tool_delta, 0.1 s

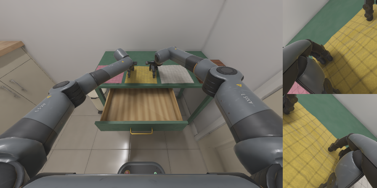R 93 471 650, 0 100 0, -12 0 99, 59, tips 17 -3 123, 29 101 125, 6 44 75, -13 40 67. L -90 469 657, -1 100 2, -17 2 -98, 78, tips 16 3 124, 27 -89 125, 6 -94 125, -16 -90 121. Base. Head 0 49. Camera 1285, 0 75 66, 100 0 0

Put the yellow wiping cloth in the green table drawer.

R499501507501499500445t502540499i496454496m500500498r500500498 L499499507500500500481t502477500i500508500m500503500r500502500 E500500
